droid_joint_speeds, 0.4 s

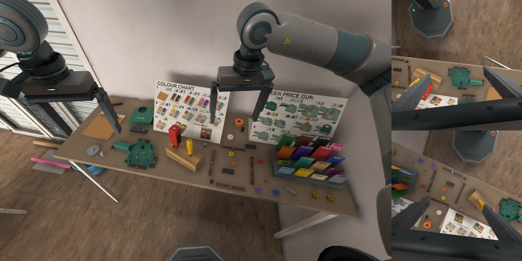R joints 91 37 -74 120 -81 104 -96, 501 -150 399, 0 0 -100, 0 100 0, 128. L joints 104 56 -84 129 107 -98 75, 449 267 425, 0 0 -100, 0 100 0, 128. Torso joints 906. Base. Camera 134 -4 768, 65 -4 -76, -6 -100 0

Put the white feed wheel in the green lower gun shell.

[0.02, 0.01, -0.01, -0.02, 0.01, 0.00, 0.02, 0.31, 0.00, 0.00, 0.00, 0.00, 0.00, 0.00, 0.00, 0.00, 0.001, 0.000, 0.000, 0.000]
